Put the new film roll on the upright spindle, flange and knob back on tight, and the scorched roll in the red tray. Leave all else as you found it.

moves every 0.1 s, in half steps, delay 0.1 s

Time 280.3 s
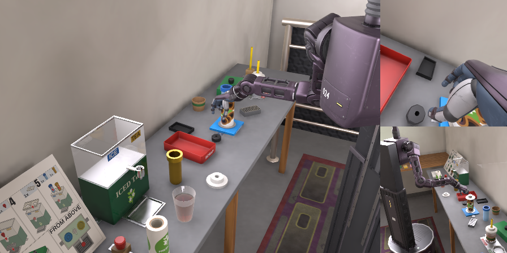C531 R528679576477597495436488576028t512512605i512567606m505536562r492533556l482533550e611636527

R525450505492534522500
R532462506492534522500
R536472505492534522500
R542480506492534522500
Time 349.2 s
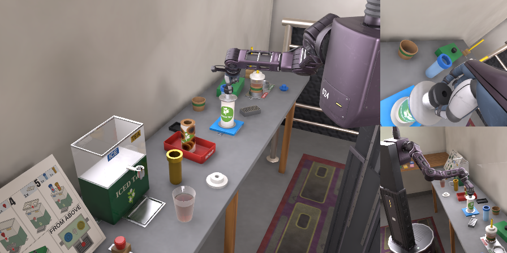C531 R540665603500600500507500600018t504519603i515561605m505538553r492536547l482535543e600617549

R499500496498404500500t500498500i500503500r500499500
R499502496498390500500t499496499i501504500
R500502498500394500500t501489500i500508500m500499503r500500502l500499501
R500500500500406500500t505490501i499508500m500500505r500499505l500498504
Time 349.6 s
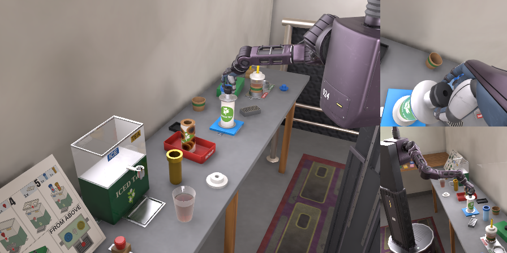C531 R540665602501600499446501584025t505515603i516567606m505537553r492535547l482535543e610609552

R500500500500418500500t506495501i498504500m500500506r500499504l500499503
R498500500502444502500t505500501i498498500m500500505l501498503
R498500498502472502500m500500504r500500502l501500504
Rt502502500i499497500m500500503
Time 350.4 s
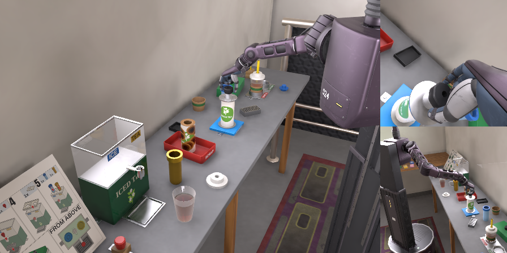C531 R540665603500600500413500549028t512511605i513567606m505537562r492534555l482533550e611600555

Rt500504500i500495500
Rt500504500i500494500
Rt500504500i500499500
Rt500502500i500495499
Rt501517496i502481495m500500499r500500498l500500499
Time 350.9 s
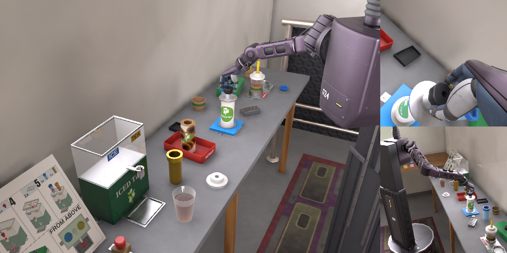C531 R540665603500600500413500549020t513516605i512562605m506537562r492534555l482533550e611600555

Rt503530490i505468488m500500497l500500498
R500500498500502500500t504537485i506463483r500500497
R499502496500526500500t504536485m500500497l501500498e506516491
R499502496500556500500t504537485i507463483m500500497r500500498l501501498e506540480
R500500498500578500500r500500498
R500500500502588500500t509536485m500500497r500500498l500500498
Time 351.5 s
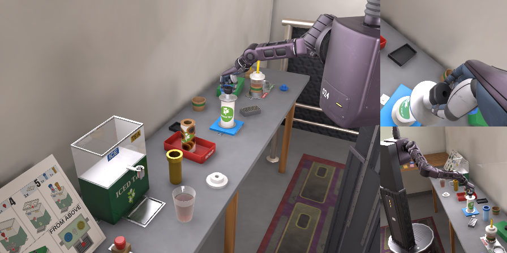C531 R540665602500600500421501562018t509518604i514562605m506537558r492534552l483533547e612604553

R500500500502590500500
R502500502502588500500t518536485m500500498r500500498l500500498
R506500501500588498500t523536485m500500498r500500498e451524499
R508498498500588498500t527536484l500501498e446494517
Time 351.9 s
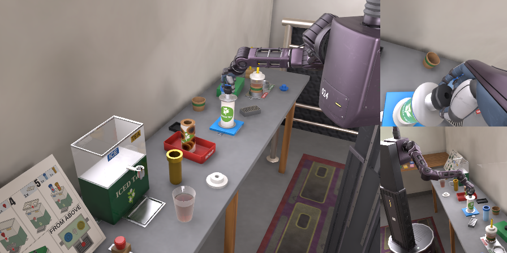C531 R538666602499600500467500594015t496520602i517558605m506537555r492534550l482533545e608613549

R508498498500564498500t529536484i501466483m500501498r500501498e457480521
R507498497500534498500e476482515
R503498495500482500500i501465482l500501499e509504496
hold
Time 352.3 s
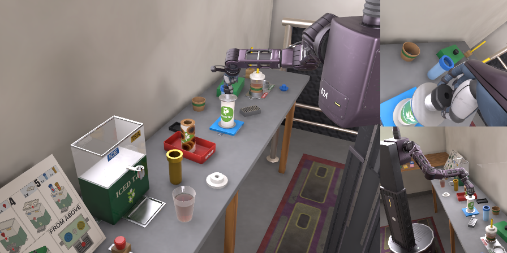C531 R538666603499600501506499600014t494521601i519558605m506538553r492534548l482534543e601613551

Rr499501500
hold
hold
R507498497497488494500t517520497i499479493
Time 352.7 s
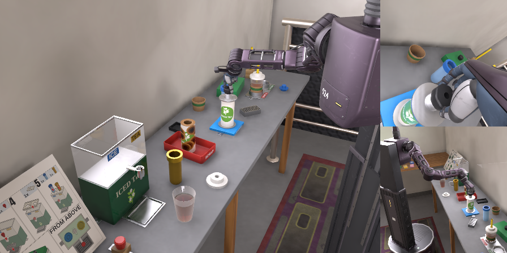C531 R539665603498600501494499600015t496520602i517559605m506538552r491535547l482535543e603614550

R511496496497476493500t501500500i501500500r501500500
R511496496497478494500t499498500i500502500
Rt498496499i500503500
Rt503487500i499508500m500499502r500500501l500499501
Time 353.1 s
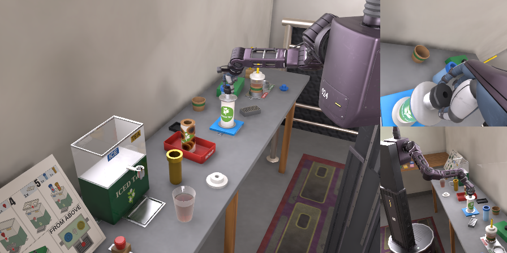C531 R539665602500600500482500598018t497519602i519562606m506538552r492535547l482535542e606613550

R502498498t509491502i497507500m500499506r499499504l501498502
R500480498t512484502i495519499m500499507r499499503l500499504
R498460498t510487501i495514499m500499506r500499505l500499503
R503442495499502506500t507491501i497506499m500500504l500499505
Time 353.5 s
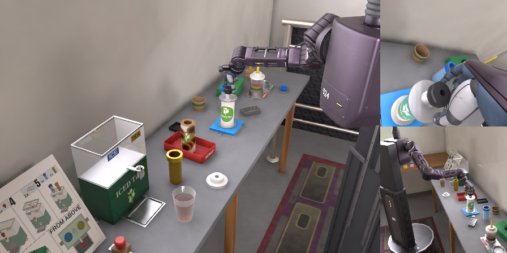C531 R540663602501600499482501598036t504507604i516574606m506537558r492534550l482534545e606612551

R510434490499504515500r500500504
R519438484499508525500t503499500m500500502r500500502
R525446483498510531500t502500500
R525452483497510535500r500500501e552514472
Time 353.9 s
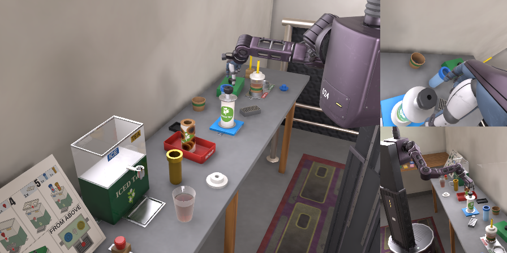C531 R542651601492600499484500599048t511498604i513580605m506536562r492534555l482532549e612611550

R525454483497510535500
R525454481497510535500
R527454481497512535500
R525454481497512535500
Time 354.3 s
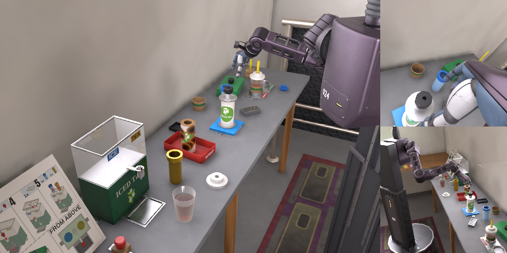C531 R546641598468595498492500600048t513498604i513580605m506536562r492534556l482533550e621615543

R525456481498510533500
R519466484497508527500
R514476487498506521500
R505488493
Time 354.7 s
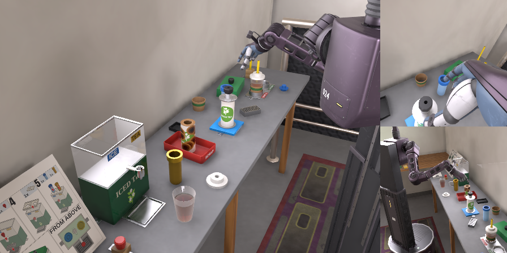C531 R551632595448585499499500600048t513498604i513580605m506536562r492534556l482533550e627620535

hold
R498500498500500500500
hold
hold
hold
